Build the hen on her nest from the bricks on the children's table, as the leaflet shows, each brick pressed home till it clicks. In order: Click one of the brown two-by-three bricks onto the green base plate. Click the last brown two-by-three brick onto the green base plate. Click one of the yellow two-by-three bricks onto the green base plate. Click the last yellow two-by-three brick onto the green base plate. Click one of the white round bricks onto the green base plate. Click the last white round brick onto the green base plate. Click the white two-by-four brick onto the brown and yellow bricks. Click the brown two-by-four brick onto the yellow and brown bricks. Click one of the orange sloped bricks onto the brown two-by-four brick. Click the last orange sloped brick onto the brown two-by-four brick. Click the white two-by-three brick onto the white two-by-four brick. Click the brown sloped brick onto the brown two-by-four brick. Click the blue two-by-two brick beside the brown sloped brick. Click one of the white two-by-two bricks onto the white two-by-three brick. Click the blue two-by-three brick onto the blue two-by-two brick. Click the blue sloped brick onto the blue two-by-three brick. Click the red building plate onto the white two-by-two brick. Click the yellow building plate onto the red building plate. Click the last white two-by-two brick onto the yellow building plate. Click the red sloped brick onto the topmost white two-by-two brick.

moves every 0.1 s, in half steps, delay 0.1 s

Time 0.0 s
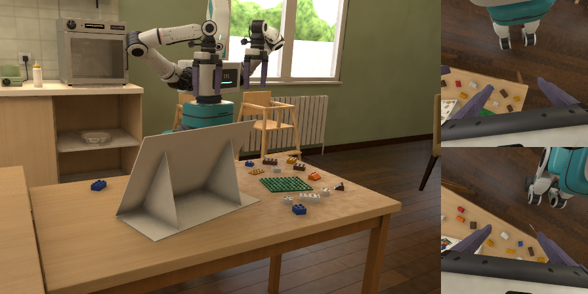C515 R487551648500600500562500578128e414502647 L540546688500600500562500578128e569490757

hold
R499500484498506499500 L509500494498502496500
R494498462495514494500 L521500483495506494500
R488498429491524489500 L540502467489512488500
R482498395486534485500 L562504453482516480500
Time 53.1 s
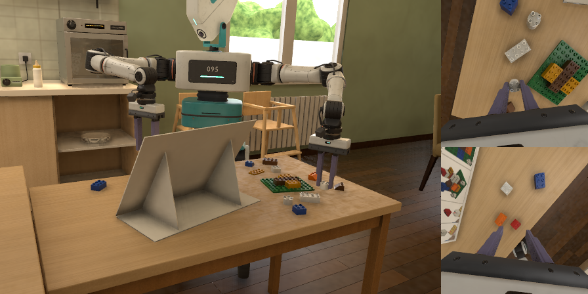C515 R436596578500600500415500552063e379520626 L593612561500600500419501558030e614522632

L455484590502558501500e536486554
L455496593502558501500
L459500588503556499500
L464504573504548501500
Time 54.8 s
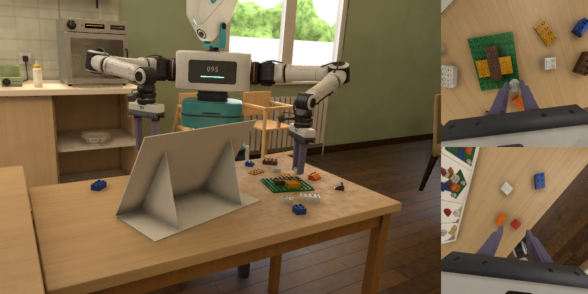C515 R436596578500600500415500552063e379520626 L578615592500600500475500597030e623523646

L500514500
L500512500
L500516500
L500518500
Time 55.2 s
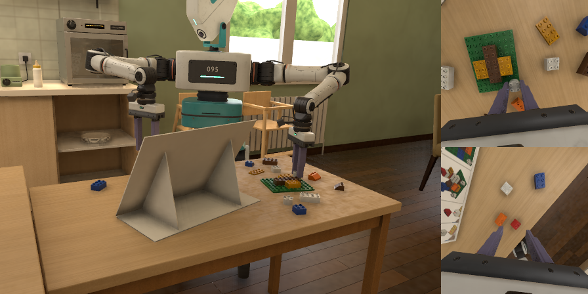C515 R436596578500600500415500552063e379520626 L578618592500600500475500597030e622524646

L500520500
L500520500
hold
hold
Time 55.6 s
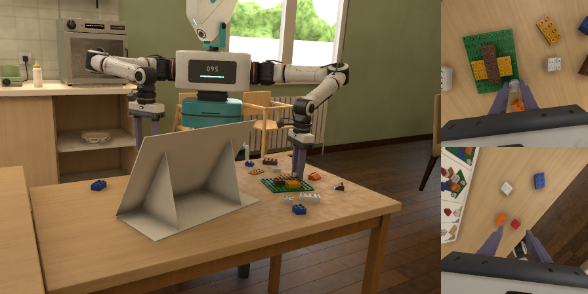C515 R436596578500600500415500552063e379520626 L578619592500600500475500597030e622524645

hold
L500510500e498494496
L500502500500500500516
L500500500
hold
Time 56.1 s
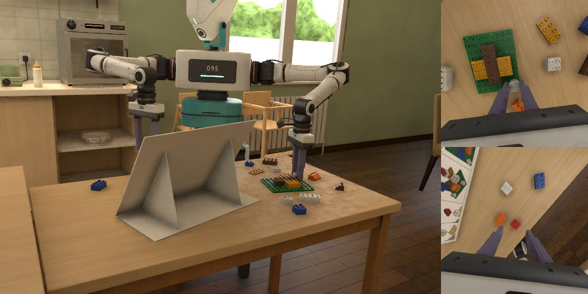C515 R436596578500600500415500552063e379520626 L578619592500600500475500597030e622523645

hold
hold
hold
L500496500
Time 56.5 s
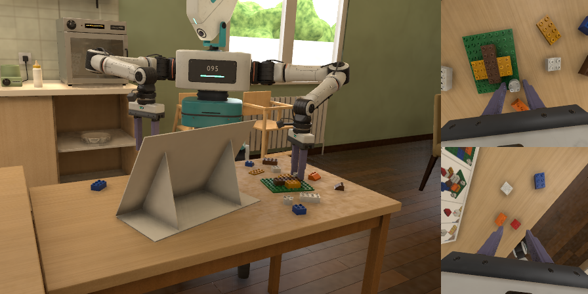C515 R436596578500600500415500552063e379520626 L578619592500600500475500597046e622523645

L499478497
L495460489500498500510
L485452458500494500500
L476454423500490500500
